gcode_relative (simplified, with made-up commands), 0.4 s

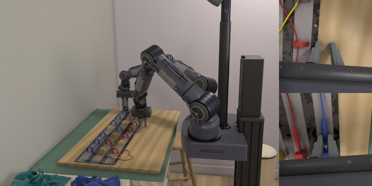R 598 -411 847, 1 20 -98, 100 -3 0, 10. L 420 -144 834, 0 -38 -93, -100 2 -1, 22. Base. Camera 64 1595 1478, 20 -95 -25, -98 -20 -3

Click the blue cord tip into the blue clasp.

T1 G91 G1 X-0.3 Y-17.8 Z0.4 A-1.1 B0.1 C0.1 S0.7
T2 G91 G1 X-0.8 Y3.1 Z-2.9 A0.0 B0.4 C0.0 S21.7
